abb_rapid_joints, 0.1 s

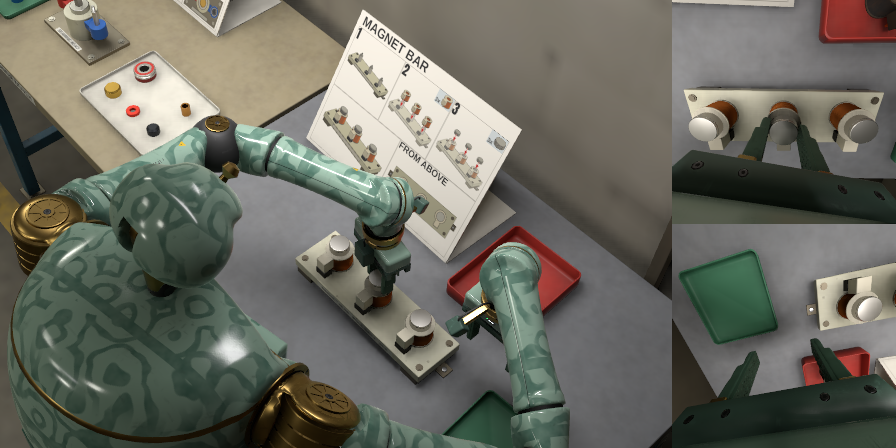R joints 57 55 -45 114 127 -139 -71, 434 -301 139, 1 0 -100, 15 99 0, 72. L joints 88 0 -92 78 115 -104 88, 456 -62 97, 0 0 -100, -39 -92 0, 37. Torso joints 352. Base. Camera -321 -590 1448, 48 39 -79, 62 -78 0
T_ROB_R: MoveAbsJ [57.0,54.6,-44.6,113.5,127.0,-139.0,-70.7], vmax, fine, tool0;
T_ROB_R: g_MoveTo 71.7;
T_ROB_L: MoveAbsJ [88.3,0.3,-92.0,78.1,115.4,-104.5,88.2], vmax, fine, tool0;
T_ROB_L: g_MoveTo 36.8;
Set_torso [352.2];
Set_base [0.0,0.0,0.0];

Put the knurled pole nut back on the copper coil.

T_ROB_R: MoveAbsJ [57.1,54.6,-44.7,113.6,127.1,-139.1,-70.6], vmax, fine, tool0;
T_ROB_L: MoveAbsJ [85.0,0.2,-88.1,77.5,114.2,-109.1,60.9], vmax, fine, tool0;
T_ROB_L: g_MoveTo 19.8;
Set_base [-0.1,0.1,0.0];
